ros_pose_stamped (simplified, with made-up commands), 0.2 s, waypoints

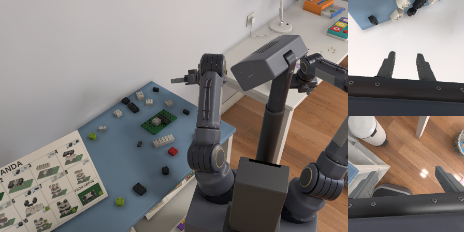R 509 -82 219, 37 13 -92, 33 -95 -1, 110. L 537 470 150, -1 95 -30, -85 14 50, 40. Base. Camera -766 27 1193, 69 24 -68, 30 -95 -3
right_pose: {position: {x: 0.5090, y: -0.0823, z: 0.2189}, orientation: {x: -0.967, y: -0.161, z: -0.195, w: 0.036}}
right_gripper: {position: 0.1095}
left_pose: {position: {x: 0.5371, y: 0.4695, z: 0.1496}, orientation: {x: -0.397, y: 0.700, z: 0.520, w: 0.285}}
left_gripper: {position: 0.0397}
base: {forward: 0.0000, left: 0.0000, turn_left: 0.000}

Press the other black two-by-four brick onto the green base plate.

left_pose: {position: {x: 0.5359, y: 0.4718, z: 0.1488}, orientation: {x: -0.406, y: 0.699, z: 0.517, w: 0.283}}
base: {forward: -0.0001, left: 0.0003, turn_left: -0.001}
